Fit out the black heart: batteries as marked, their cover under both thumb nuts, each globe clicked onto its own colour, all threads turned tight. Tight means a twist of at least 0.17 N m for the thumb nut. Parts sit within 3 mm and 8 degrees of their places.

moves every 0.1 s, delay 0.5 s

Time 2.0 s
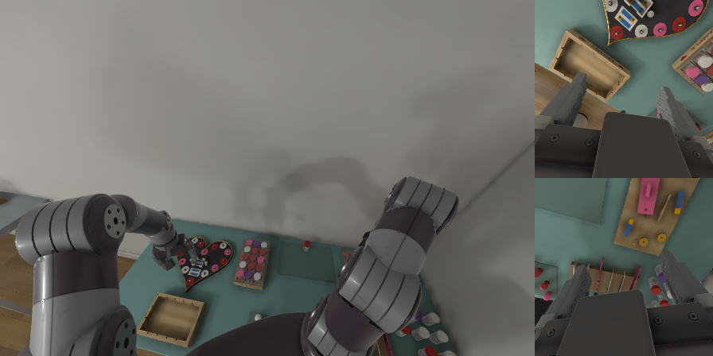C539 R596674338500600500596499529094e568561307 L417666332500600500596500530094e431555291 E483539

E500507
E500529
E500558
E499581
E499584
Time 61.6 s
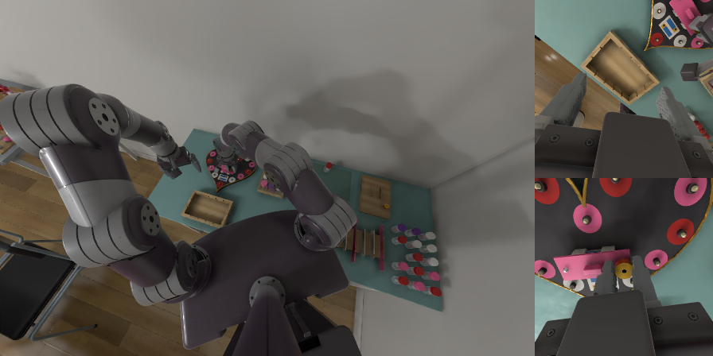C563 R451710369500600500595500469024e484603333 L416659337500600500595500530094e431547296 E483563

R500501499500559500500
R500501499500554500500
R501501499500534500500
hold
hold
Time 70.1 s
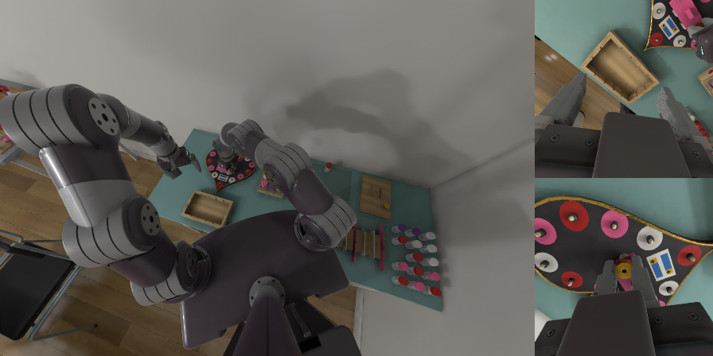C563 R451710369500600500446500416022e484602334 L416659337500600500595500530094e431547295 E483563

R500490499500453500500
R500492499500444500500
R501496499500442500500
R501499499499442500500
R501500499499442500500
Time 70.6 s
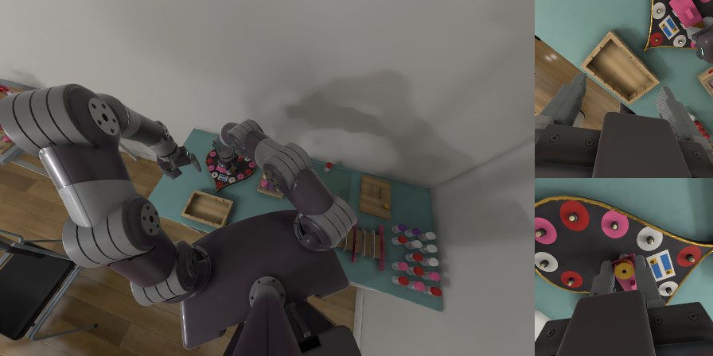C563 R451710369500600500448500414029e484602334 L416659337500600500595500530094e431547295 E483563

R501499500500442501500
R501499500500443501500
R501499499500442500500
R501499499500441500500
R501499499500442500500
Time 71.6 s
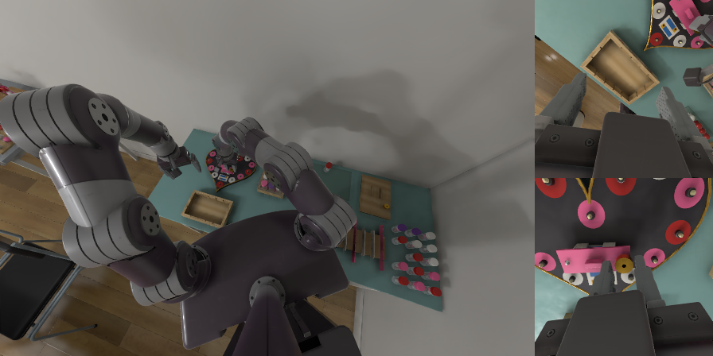C563 R451707369500600500600500495029e484600333 L416659337500600500595500530094e431547295 E483563

R501499500499442500500
R501499499499442500500
R500499499500442501500
R500499499500442501500
R501499499500442500500
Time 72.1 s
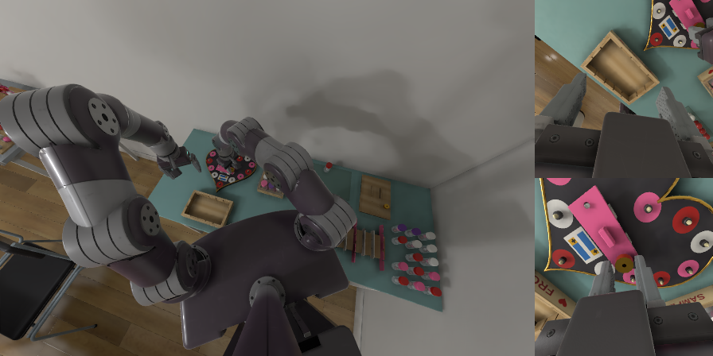C563 R451707369500600500552500586029e484599333 L416659337500600500595500530094e431547295 E483563

R501499500500443500500
R501499500500442501500
R501500500500447501500
R501505499500469500500
R501508499
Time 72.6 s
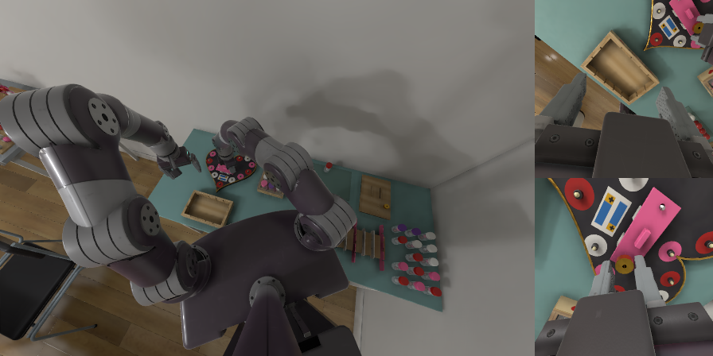C563 R451707369500600499449500586029e484600334 L416659337500600500595500530094e431547295 E483563

R501506499501499501500
R501502499501500501471
R501499499500500500500
hold
hold
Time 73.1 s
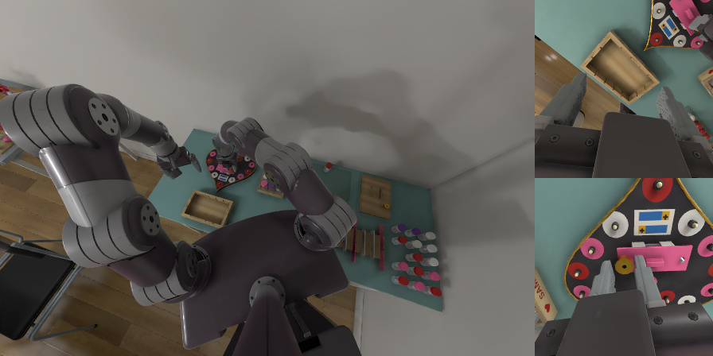C563 R451708369501600500401501512029e484601334 L416659337500600500595500530094e431547295 E483563

R501499499500506500500
R501500499500526500500
R501501499500547500500
R501501499500556500500
R501501499500557500500
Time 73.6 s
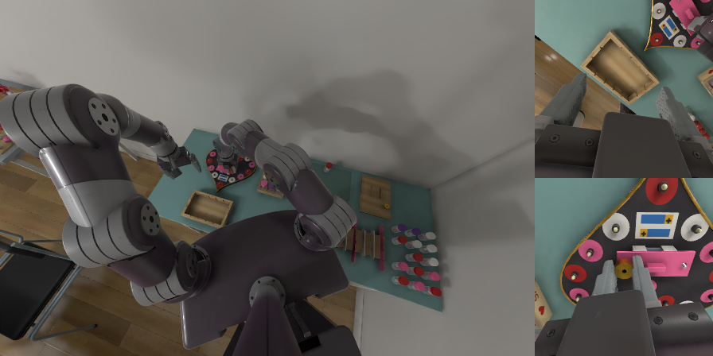C563 R451710369500600500401500511024e484602334 L416659337500600500595500530094e431547295 E483563

R501501499500558499500
R501501499500558499500
R501501499500558500500
R501501499500558500500
R501501499500558500500
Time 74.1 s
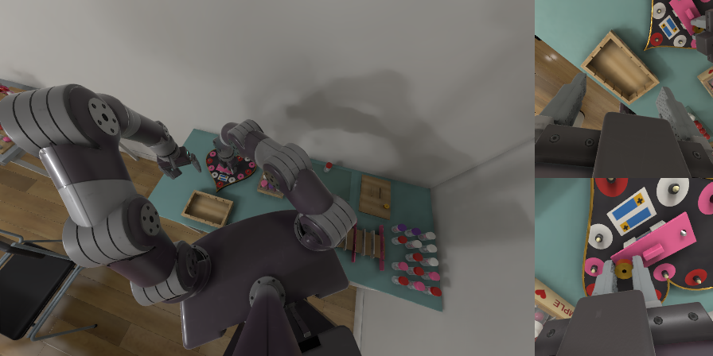C563 R451710369500600500430500572024e484602334 L416659337500600500595500530094e431547296 E483563

R501501499500559500500
R501501499500558500500
R501501499500558499500
R501501499500557499500
R501501499500557500500
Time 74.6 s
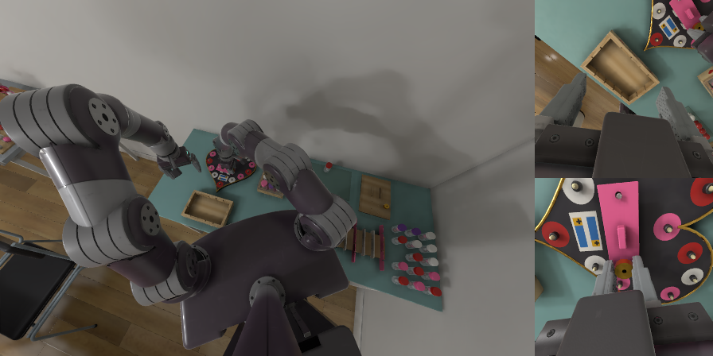C563 R451710369500600500529500596024e484602334 L416659337500600500595500530094e431547296 E483563

R501501499500558500500
R501501499500559500500
R501501499500559500500
R500501499500558499500
R500501499500558499500
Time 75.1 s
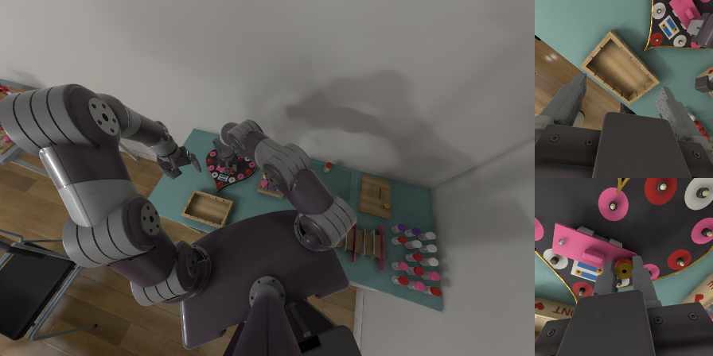C563 R451710369500600500598500520024e484602334 L416659337500600500595500530094e431547296 E483563

R500501499501558500500
R501501499501558500500
R501501499500558500500
R501501499500558500500
R501501499500552500500
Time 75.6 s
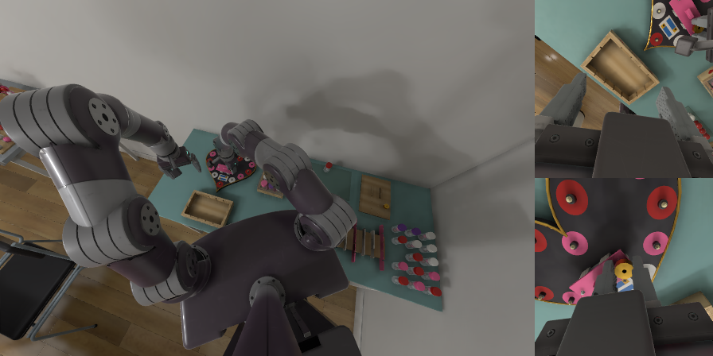C563 R451710369500600500564500423024e484602334 L416659337500600500595500530094e430547296 E483563

R501501499500532500500
R501501499500512500500
hold
hold
R501499499
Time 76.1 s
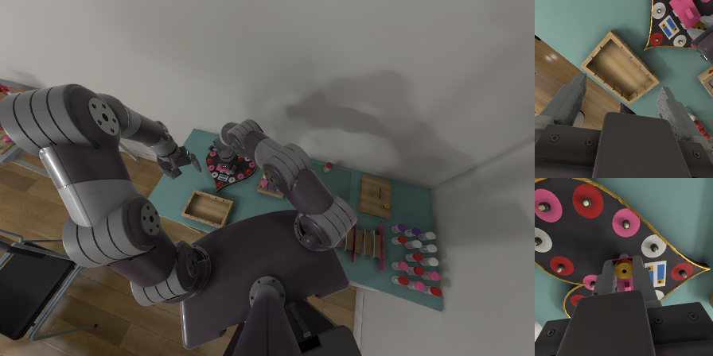C563 R451710369500600500464500407024e484602334 L416659337500600500595500530094e431547296 E483563

hold
hold
hold
R501499499500500500510
R501499499500500500505
hold
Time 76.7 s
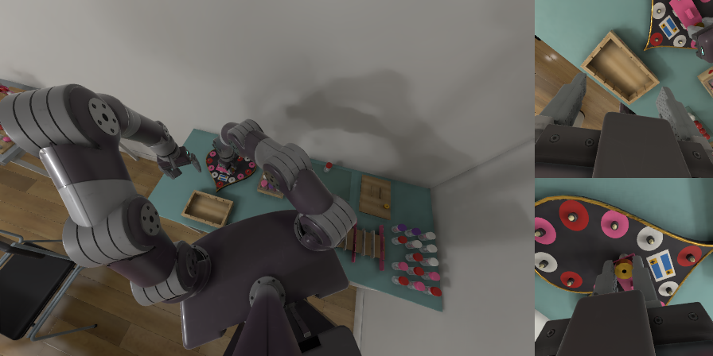C563 R451710369500600500446500416024e484602334 L416659337500600500595500530094e431547295 E483563

hold
R501499500500497500500
R500494500500478500500
R500489499500456500500
R501491498500445500500
R501496498500442500500
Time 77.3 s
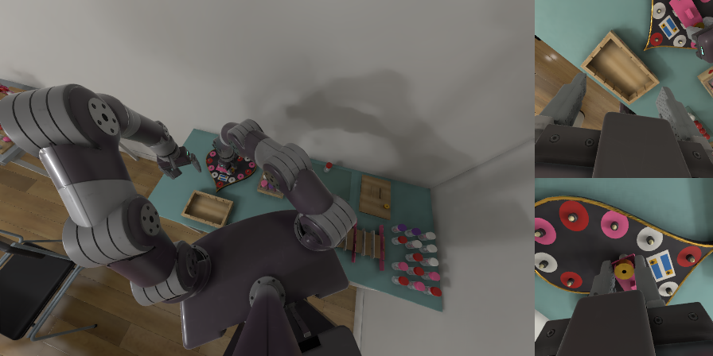C563 R451710369500600500446500416029e484602334 L416659337500600500595500530094e431547295 E483563

R501499499500442500500
R501499500500443500500
R501499500500442500500
R501499500500442500500
R501499499500443500500
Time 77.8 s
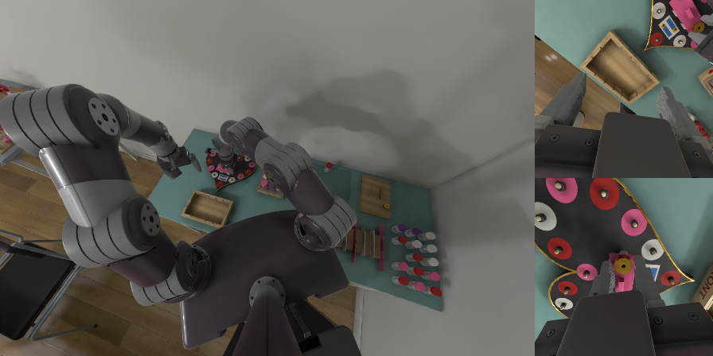C563 R451707369500600500509500400029e484600334 L416659337500600500595500530094e431547295 E483563

R501499499499442501500
R501499499499442501500
R501500499500442500500
R501499499500441500500
R500499499500442500500
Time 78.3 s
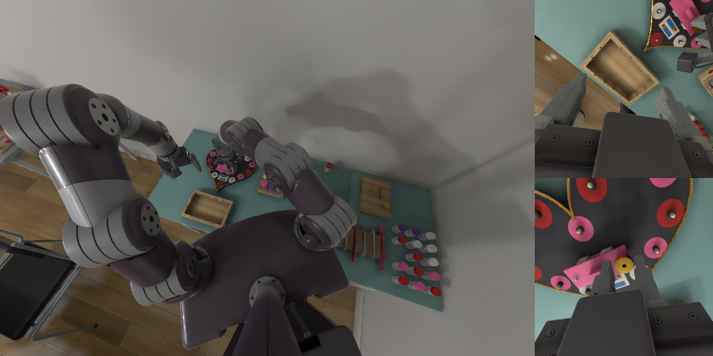C563 R451707369500600501592500460029e484599333 L416659337500600500595500530094e431547295 E483563

R501499500500443501500
R501499499500442500500
R501499499500442500500
R501499499500442500500
R501499499500442500500
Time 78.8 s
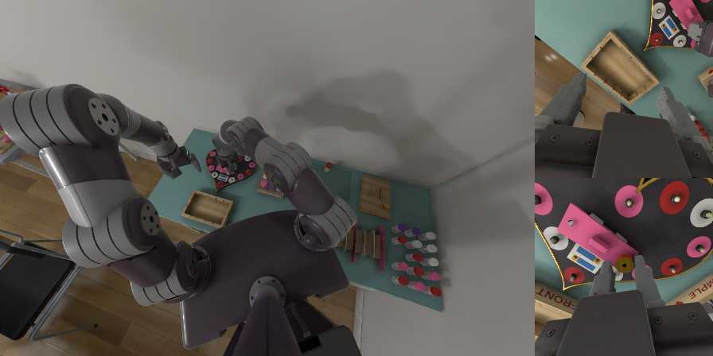C563 R451707369500600500578500562029e484599334 L416659337500600500595500530094e431547295 E483563

R501499499500442501500
R501499499500442501500
R501499500500442500500
R501499500500443500500
R501500499500445500500
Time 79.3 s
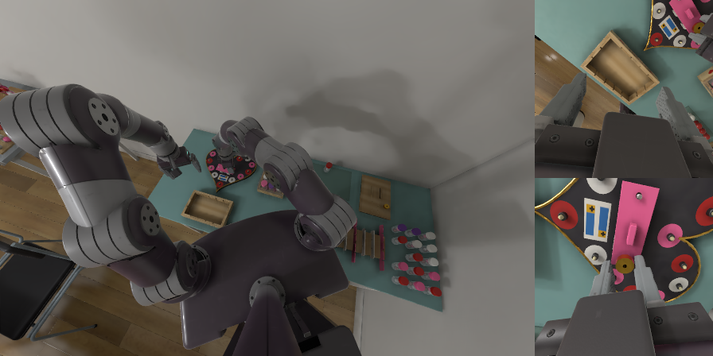C563 R451707369500600500483500599029e484600334 L416659337500600500595500530094e431547295 E483563

R501504499500464500500
R501508499500486500500
R501507499
R500502500500500501471
hold
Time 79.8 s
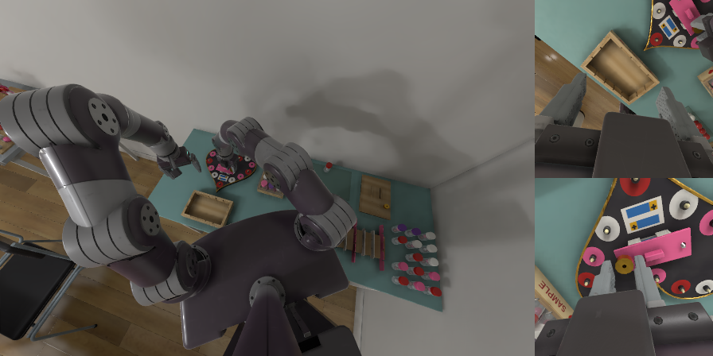C563 R451707369500600499405501532029e484600334 L416659337500600500595500530094e431547295 E483563

R501499499
hold
hold
hold
R501499499500503500500
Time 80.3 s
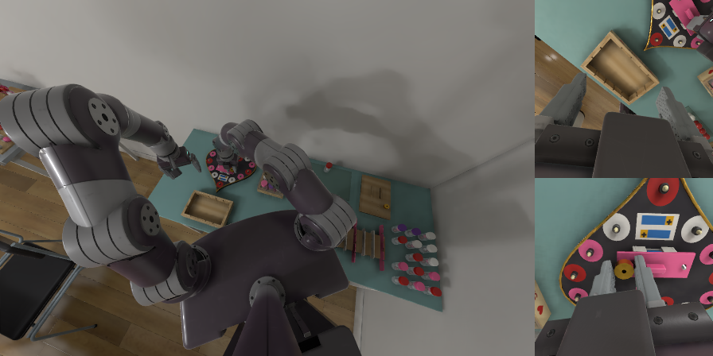C563 R451710369500600499400500510029e484602334 L416659337500600500595500530094e431547295 E483563

R501500499500521500500
R501501499501541500500
R501502500501551499500
R501502499500554499500
R501502499500554500500
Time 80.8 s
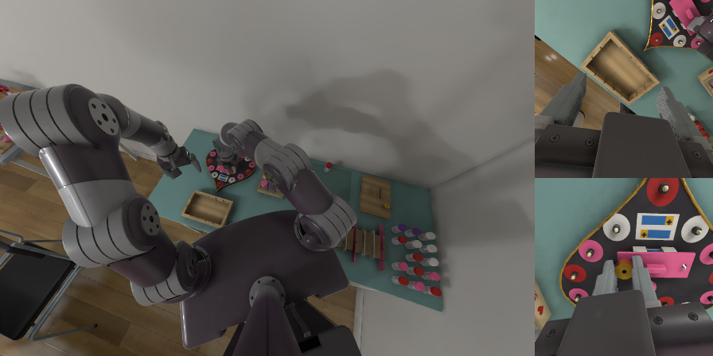C563 R451710369500600499401500510023e484602334 L416659337500600500595500530094e431547295 E483563

R501502499500553500500
R502502499500554500500
R502502499500554500500
R502502499500554500500
R502502499500554500500
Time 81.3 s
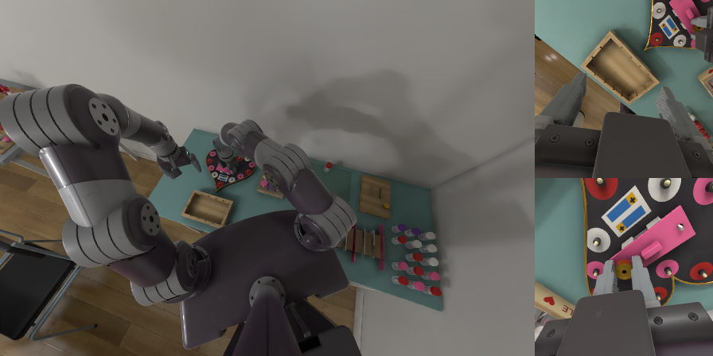C563 R450710369500600500438500579022e484602334 L416659337500600500595500530094e431547296 E483563

R502502498500554500500
R502502498500554499500
R502502498500546499500
R501502498500538500500
R501502498500528500500
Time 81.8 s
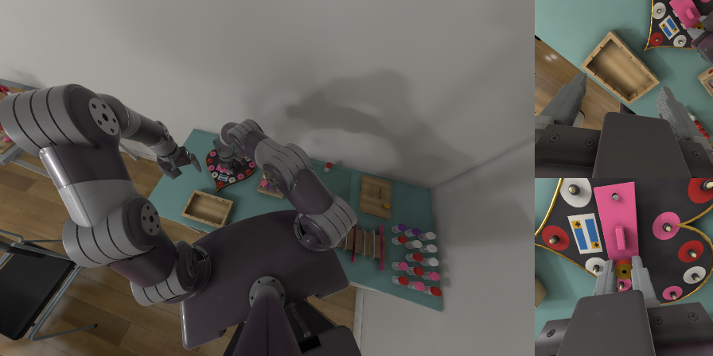C563 R450710369499600500532500595022e484602334 L416659337500600500595500530094e431547296 E483563

R501502498500520500500
R501502498500511500500
hold
hold
R501502498500508500500
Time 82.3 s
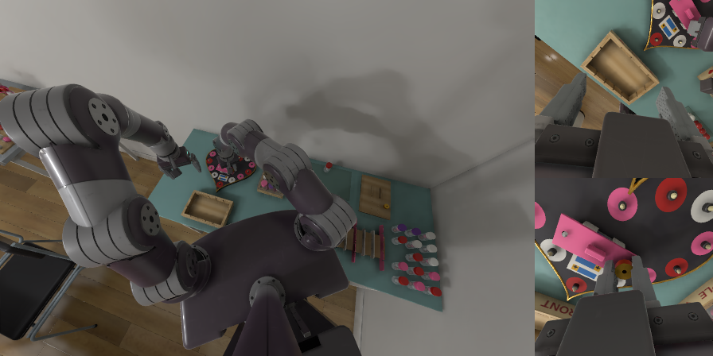C563 R450710369500600500592500539022e484602334 L416659337500600500595500530094e431547296 E483563

R501503499500516500500
R500503499500518500500
R500503499500515500500
R500503499500509500500
hold
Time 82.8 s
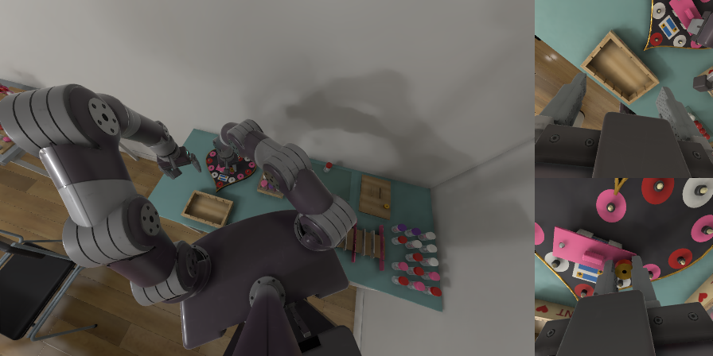C563 R450710369500600500597500525022e484602334 L416659337500600500595500530094e431547296 E483563

hold
R500503499500508500500
R501503499500515500500
R500503499500517500500
R500503499500515500500
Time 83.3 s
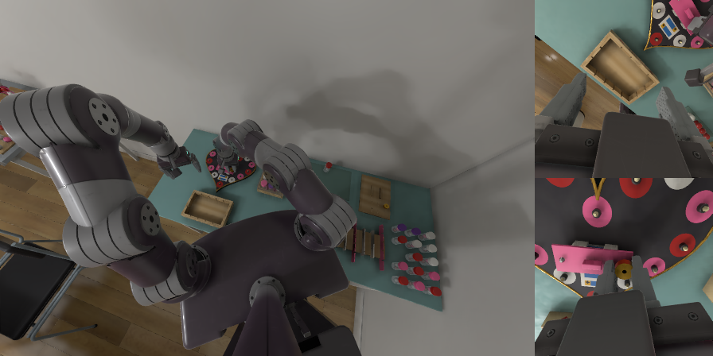C563 R450710369500600500600500500022e483602334 L416659337500600500595500530094e430547296 E483563

R500503499500509500500
hold
R500503499500501500500
hold
hold
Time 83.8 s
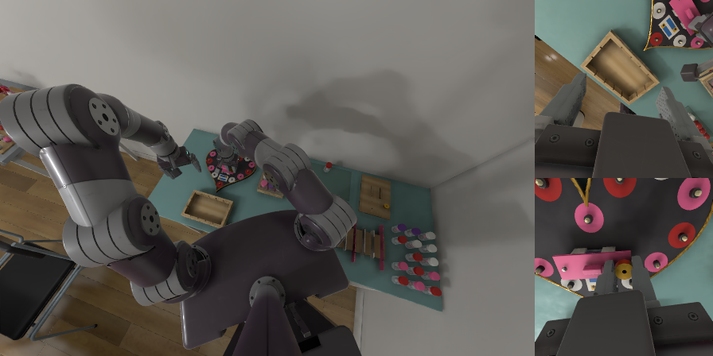C563 R450710370500600500598500480022e483602334 L416659337500600500595500530094e430547296 E483563

R500503499500507500500
R500503499500515500500
R500503499500517500500
R500503499500515500500
R500503499500509500500
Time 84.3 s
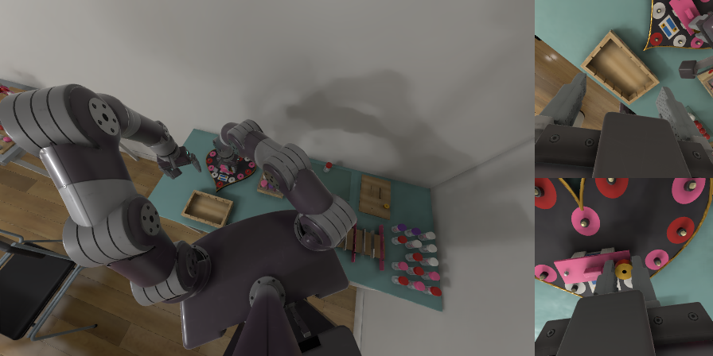C563 R450710369500600500597500474022e483602334 L416659337500600500595500530094e430547296 E483563

hold
hold
R500499500
hold
hold
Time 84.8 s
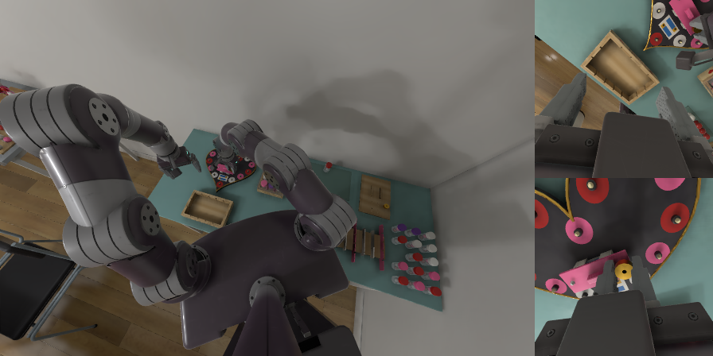C563 R450710369500600500588500452022e483602335 L416659337500600500595500530094e430547296 E483563

hold
R501499499500500500510
R501499499500500500507
R501499499500499500500
R500495499500482500500
R500489498500461500500
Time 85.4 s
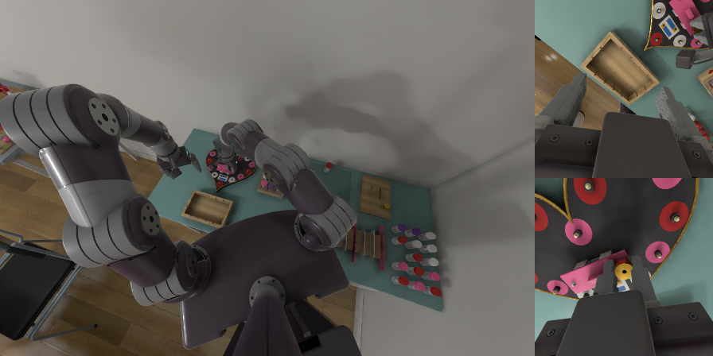C563 R451710369500600500587500451022e484602334 L416659337500600500595500530094e431547295 E483563

R501490498500450500500
R502496498500448500500
R501499499500447500500
R501499500500447500500
R501499500500447500500
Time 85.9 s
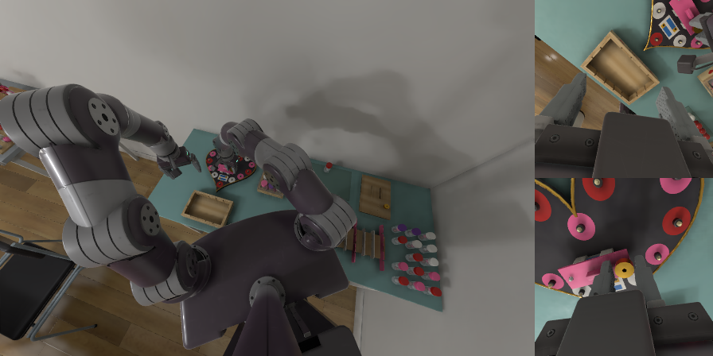C563 R451709369500600500595500468029e484602334 L416659337500600500595500530094e431547295 E483563

R501499499500447500500
R501499499500447500500
R501499499500447500500
R501499499500447500500
R500500499500447500500
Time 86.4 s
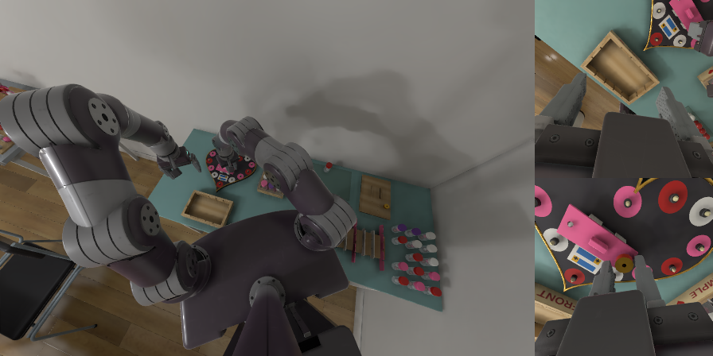C563 R451707369500600500580500560029e484599334 L416659337500600500595500530094e431547295 E483563

R500500499500447500500
R501499500500448500500
R501499500500448500500
R501499499500447500500
R501503499500447500500
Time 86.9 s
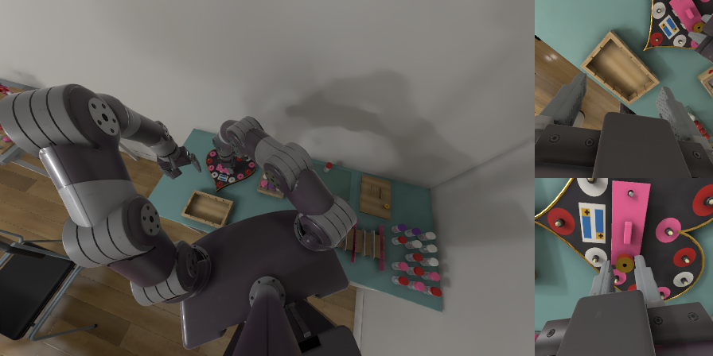C563 R451707369500600500494500600029e484599334 L416659337500600500595500530094e431547295 E483563

R501508499500449501500
R501507499499465501500
R501503500500486500471
hold
R501499499500500500500
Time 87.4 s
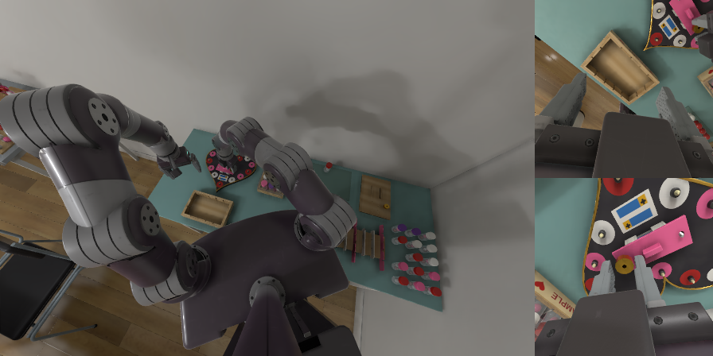C563 R451707369500600500413500550029e484600334 L416659337500600500595500530094e431547295 E483563

hold
R501499499500502500500
R501500499500519500500
R501501499500542500500
R501501499500555500500
